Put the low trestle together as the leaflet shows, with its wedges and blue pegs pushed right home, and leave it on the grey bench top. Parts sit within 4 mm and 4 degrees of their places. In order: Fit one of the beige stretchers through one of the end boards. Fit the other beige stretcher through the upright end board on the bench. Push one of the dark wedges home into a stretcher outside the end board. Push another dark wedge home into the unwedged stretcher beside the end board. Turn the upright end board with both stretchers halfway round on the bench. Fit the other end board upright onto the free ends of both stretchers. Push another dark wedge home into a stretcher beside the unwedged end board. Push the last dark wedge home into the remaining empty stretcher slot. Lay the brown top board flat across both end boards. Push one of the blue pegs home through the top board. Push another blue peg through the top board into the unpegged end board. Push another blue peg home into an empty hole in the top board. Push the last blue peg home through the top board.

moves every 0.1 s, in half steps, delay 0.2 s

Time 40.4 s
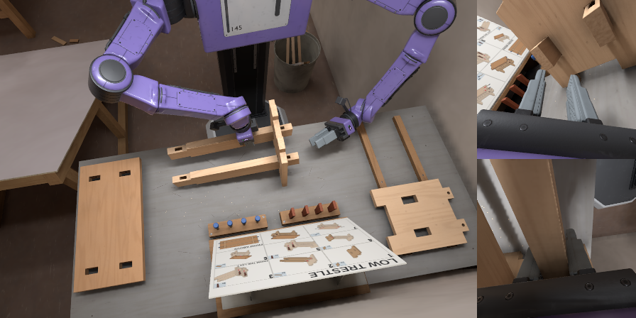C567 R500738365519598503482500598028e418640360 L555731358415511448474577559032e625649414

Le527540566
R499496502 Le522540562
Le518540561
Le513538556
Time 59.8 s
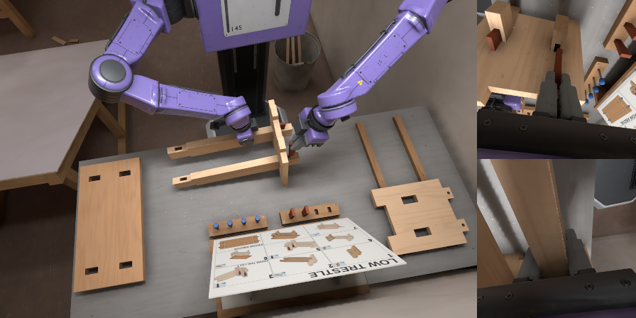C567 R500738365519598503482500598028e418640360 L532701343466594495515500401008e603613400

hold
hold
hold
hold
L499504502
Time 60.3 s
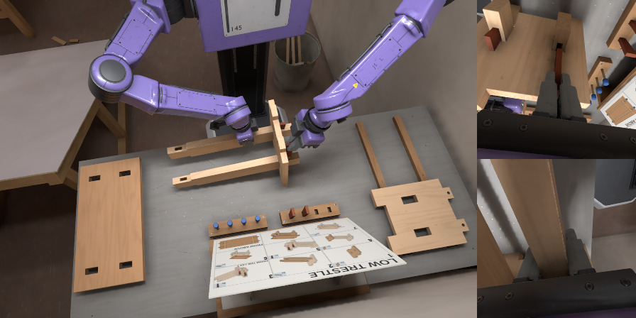C567 R500738365519598503482500598028e418640360 L531703343466594495515500401008e602613399

L499510502
L499516502
L501520502
L501528502
L503536503e503522490
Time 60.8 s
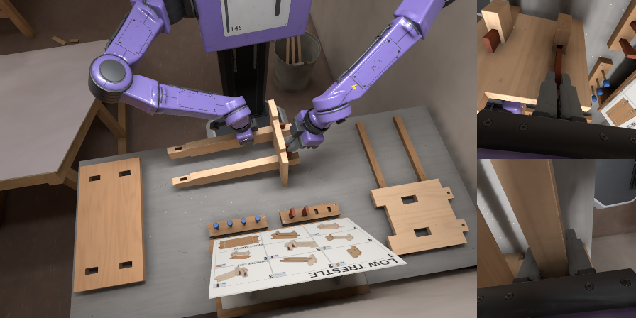C567 R500738365519598503482500598028e418640360 L531705343466594495515500401008e602614398

L503546503
L504550501
L504552501
L504550501
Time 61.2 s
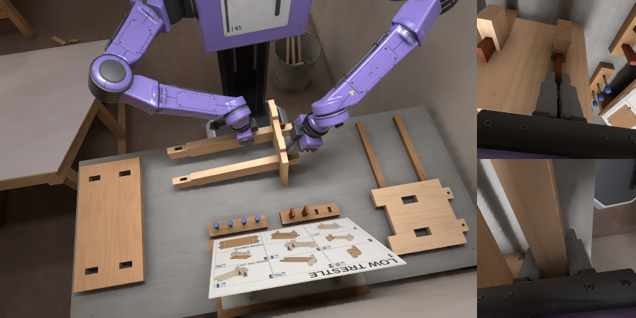C567 R500738365519598503482500598028e418640360 L531711343466594495515500401008e602617397

L504544501
L503538503
L503534503
L502526501
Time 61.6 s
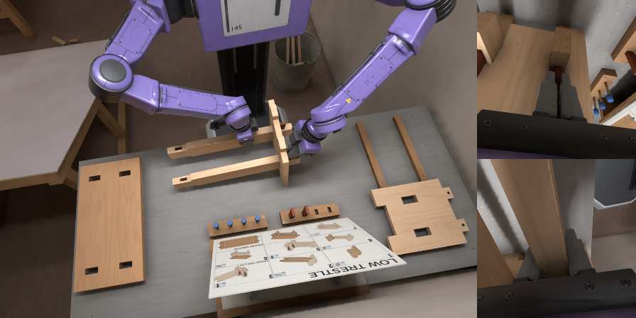C567 R500738365519598503482500598028e418640360 L532719343466594495515500401008e601622394

L502522501
L502516501500502500500
L501512502
hold
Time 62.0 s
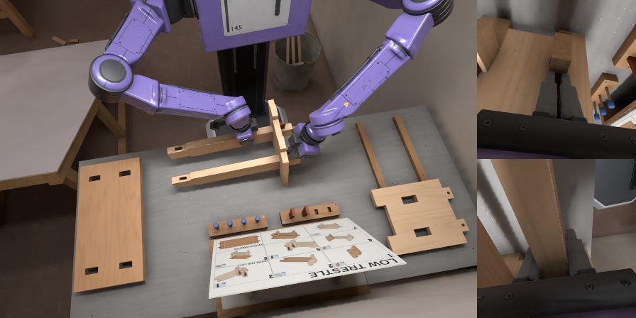C567 R500738365519598503482500598028e418640360 L532721343466594495515500401008e601623394

hold
L499506502500500500522
L499500502
L503490503
L508474502
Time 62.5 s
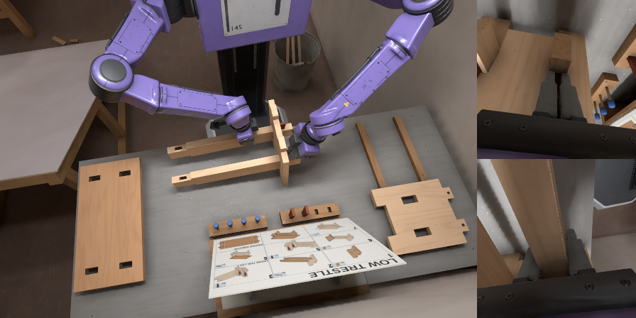C567 R500738365519598503482500598028e419640360 L532721343466594495514500401016e601623394

R500494500 L515458504504498501500
L521452508508496502500
L524452511516494509500
R498496499498500499500 L523456515523490513500
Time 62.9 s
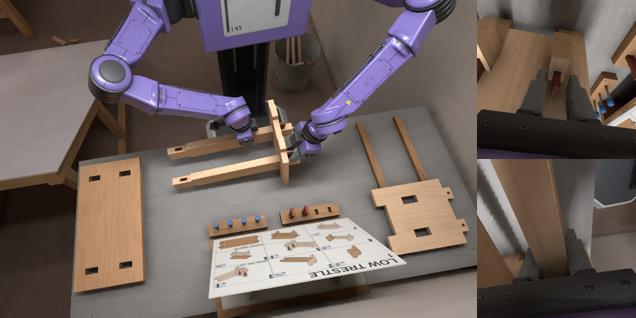C567 R500738365519598504482500598028e418640360 L533718344466594496515501401030e603620396

R496502501500500492500 L522464519532488517500e534524518
R496510501500502484500 L521474521538486519514e528530512
R493514502502502478500 L521480522542484520500e525538507
R493514502503502476500 L521480522544484521538e519532505
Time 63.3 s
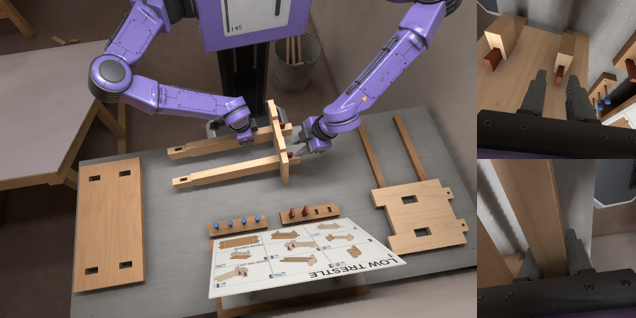C567 R500738365520598504482500598028e417640360 L537711345461592504519513403030e607621399

R491512502504502480500 L519480522544484521500
R494508500500502484500 L521480522543484523506
R496504501501502490500 L519482520542484522500
R498502501502502492524 L519482520542484522500
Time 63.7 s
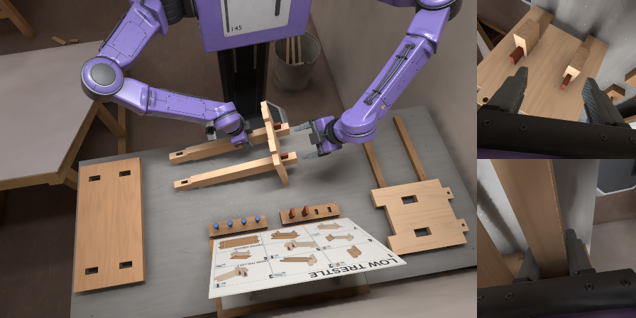C567 R499741365534594506483500599028e408646364 L541707349448582524525541413080e612628400

R498500499 L518484518542484522500
L520484518543484523500
R500502500501500498500 L520484518543486523500
R498496499 L520484516543486523500
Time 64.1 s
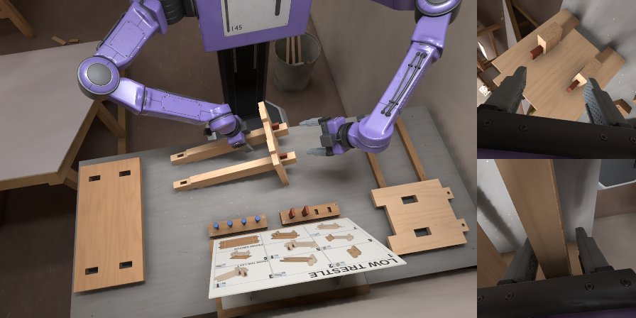C567 R499742365538592506484500599052e407647365 L544704353436567536526564428080e613632401

R488468499 L520484516541486524500
R474434497498498499500 L519484514541484524500
R469412493496494501500e447456535 L520484516541486524500
R471408492496486501500 L521484514542486522500
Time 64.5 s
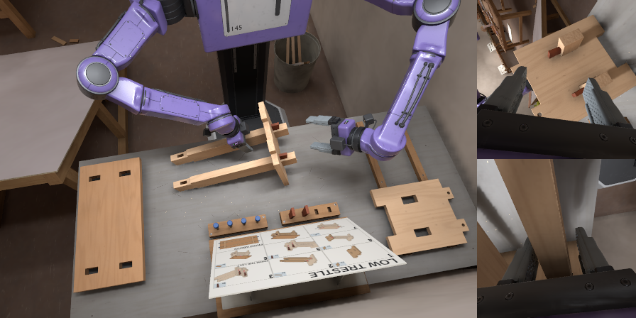C567 R498739365539592506483500599052e404644367 L547702355425548545522583448080e614638401

R482420489493476502500 L521484512543486523500
R491434487489466501500 L522484510543486523500
R502446486487460503500 L524486509543486525500
R506450487485456502500 L525486507541486524500
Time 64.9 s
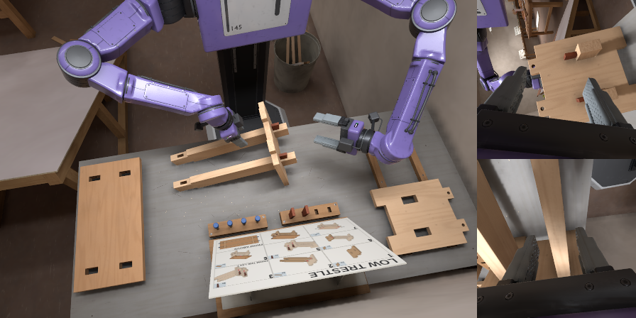C567 R493725364538592506475504597052e397638372 L551699357416526547514595472080e616643402

R510452486485456502500 L525486507541486524500
R510452488483456501500 L526486505543486525500
R510454486483456501500e509486496 L526486505543486525500
R508454488482454503500e505486497 L528488504543488525500
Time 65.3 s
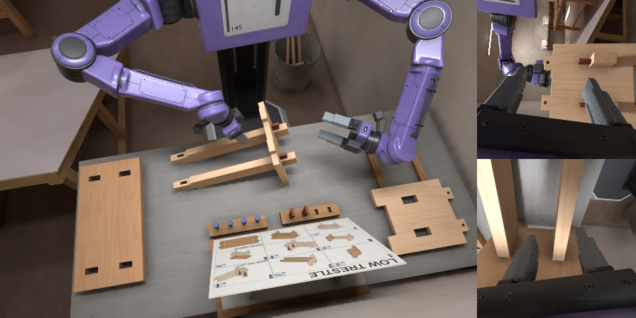C567 R494716361535593507452511587052e398634372 L555697358410504543502600496080e617649404

R508454486484454504500 L529488502541488524500
R508452486485454502500 L531488500543488525500
R510454486485456502500 L532490499542488527500
R512454487485456502500 L534490497542488527500
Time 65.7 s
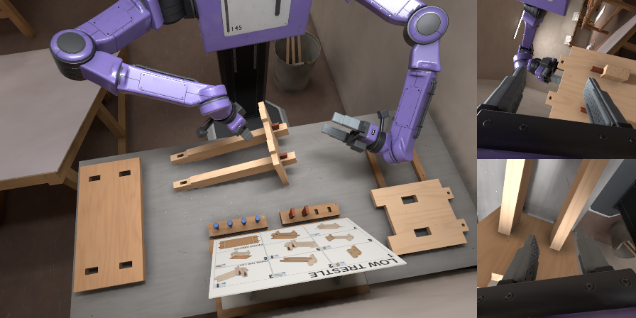C567 R496709359532594507431518570052e400631371 L560695359408482535488597520080e619654407

R516456488485454502500 L534492497540488526500
R520460489485454502500 L537492496540488526500
R526464491485454502500 L537494494540490526500
R527468493485458502500e527492485 L536496491540490526500
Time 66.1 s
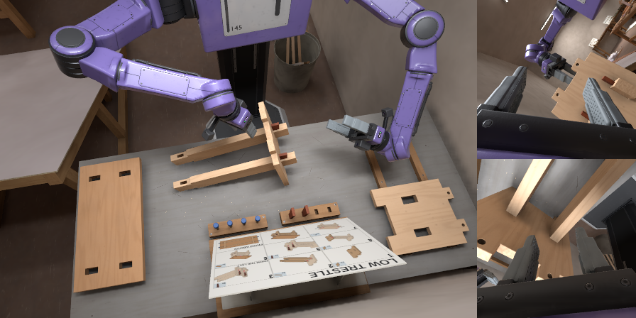C567 R498701357529595507415523548052e402628370 L565693358410461521473587542080e621660411

R520478495489470501500 L527498493528494518500
L515500498516496511500
R502496499
hold
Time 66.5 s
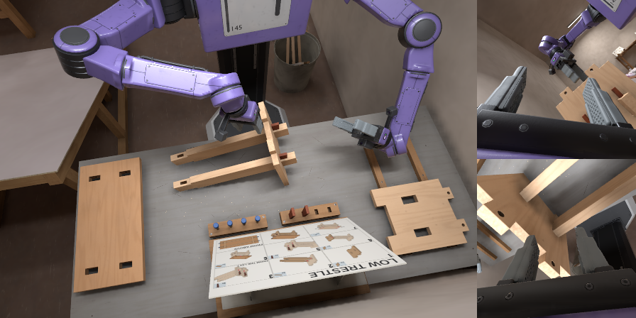C567 R501696356527596506407524528052e406627368 L571692357415448508461573556080e622663414

hold
L500500500
hold
hold
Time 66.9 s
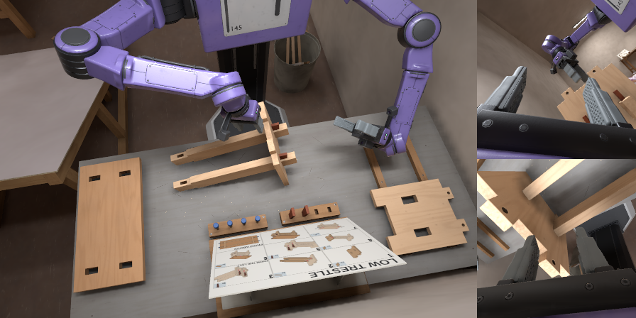C567 R502696356527596505406525525052e406627368 L571692357416446506459571557080e622664414

L499500498
hold
hold
hold
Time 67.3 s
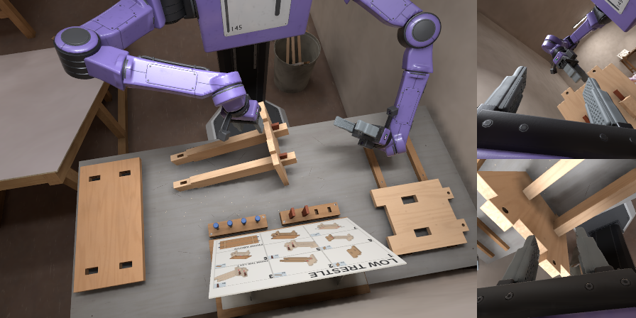C567 R502696356527596505406525525052e406627368 L571692357416446507459571557080e622664414

hold
R513494499496484501500 L515498498514496508500
R526486497491470502500 L529498494527494516500
R537482496487458503500 L542500491537492525500
R541482495485456502500 L547502488540492528500
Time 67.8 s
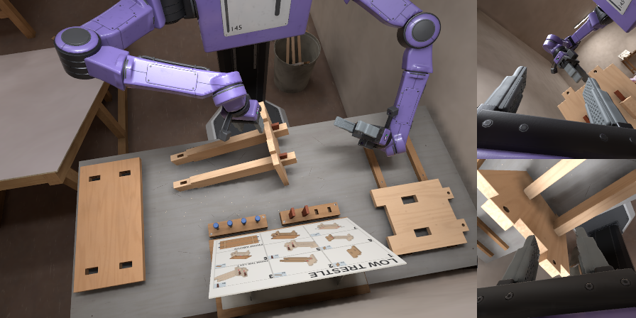C567 R503695355526596505405525519052e408626367 L573692356418443502456566561080e622665415

R541490495487458503500 L547504486542492528500
R537500496489464501500 L547504486542490528500
R528514497492474500500 L548506484542492528500
R523522500494482500500 L550510485539492530500
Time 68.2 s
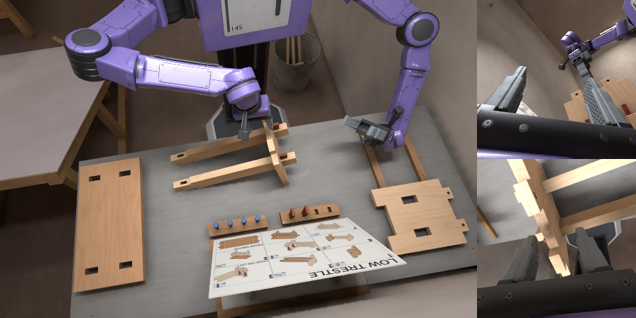C567 R510693354523597504403524493052e415625363 L580693354427433484444543571080e624668420

R515524500 L552510484539492530500
R510522501 L552512486539492530500
L554516484539492530500
L552518484539492532500
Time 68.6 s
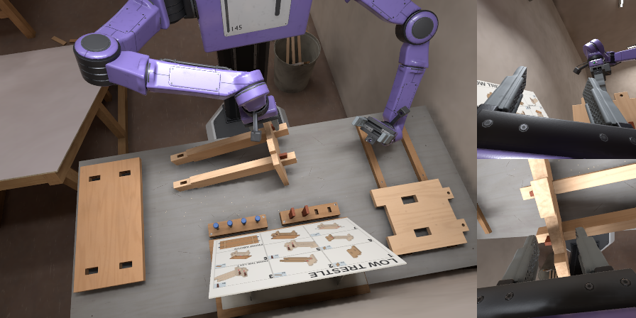C567 R513697354523597503404523485052e419626362 L589694352440428464436515576080e626669425

R500502500 L552520484539492532500
Re496510499 L552522484539492532500
L552524484539492532500
L552528484538492534500
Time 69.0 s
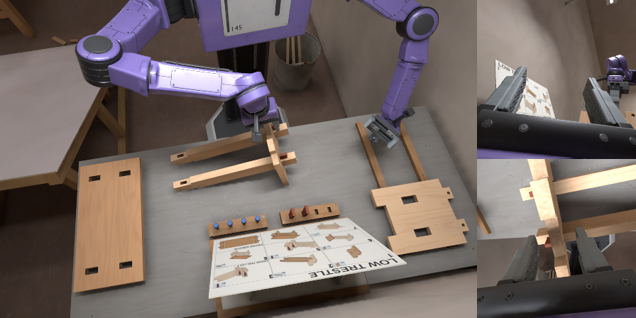C567 R513698354523597503404523485052e419627361 L598697349455429446433487573080e627670429

L552530484536492533500
L552534484536494533500
L550538483536494533500
L548540484536492533500
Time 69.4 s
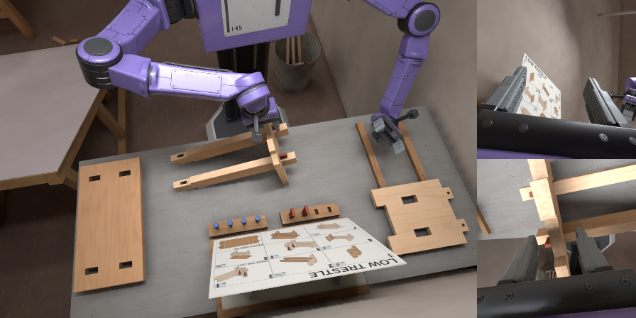C567 R513698354523597503404523485052e419628361 L606702346470436429435459564080e629669433

L548542484536492533500
L546544486536492535500
L546546486536492535500
L546548486536492535500
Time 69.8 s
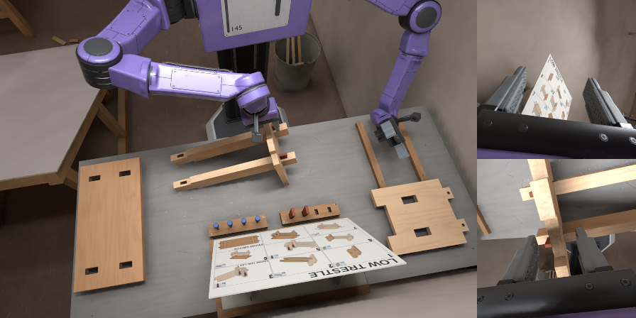C567 R513698354523597503404523485052e419628361 L615709343485448416443435551080e630668435

L544548485536492535500
L543550487535492537500
L543552489535490537500
L541552489533490536500
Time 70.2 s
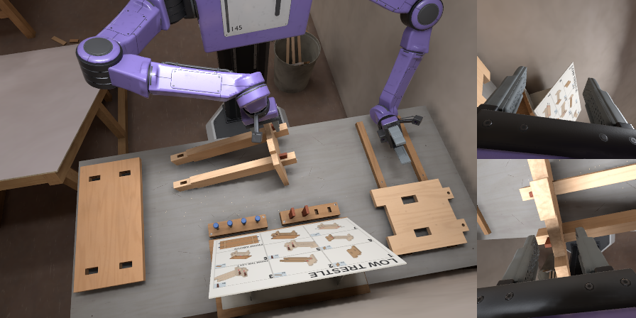C567 R513698354523597503404523485052e419628361 L622717340498464407457416533080e631667437

L541552489534490535500
L541554489534492535500
L540556491535492537500
L538556492533492536500
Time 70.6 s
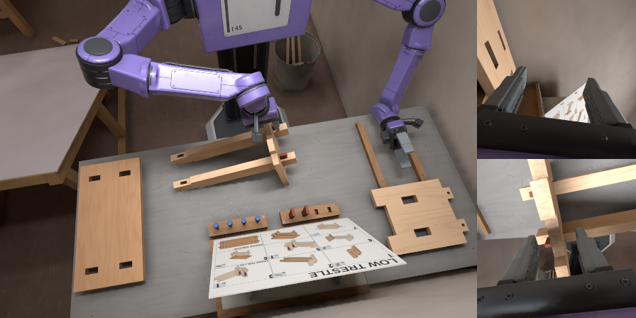C567 R513698354523597503404523485052e419628361 L629726338508484402474404514080e632665438

L536554491532490534500
L532554490531492531500
L527550485524494525500
L520546481518496518500
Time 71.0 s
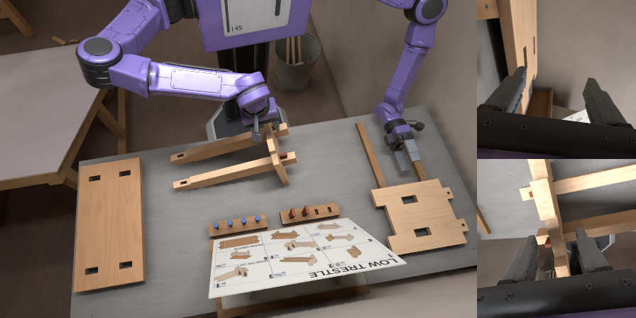C567 R513698354523597503404523485052e419628361 L635735337514504401494400495080e632663438

L513536483512496510500
L508526486
L503514490
hold
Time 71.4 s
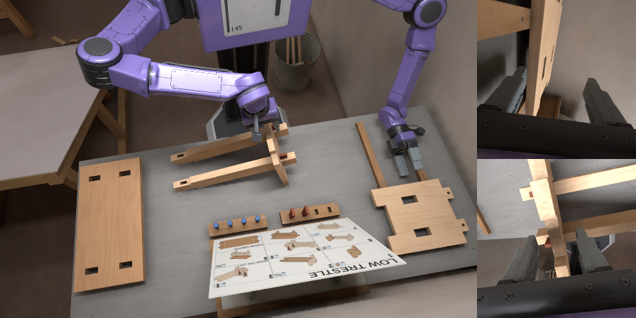C567 R513698354523597503404523485052e419628361 L638742334516514402502401486080e631665434

L501502498500500500500
L500500500
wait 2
R504516501 L501506490
R508534502501498498500 L502510480
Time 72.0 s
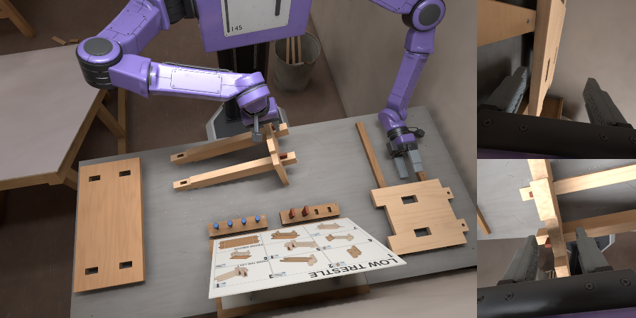C567 R513698354523597503404523485052e419628361 L638743333516514402502401486080e630665434

R513552504501496498500 L501514467499500502500
R516558502 L505512460
R516556502 L506508458
R514550502501498498500 L505502460
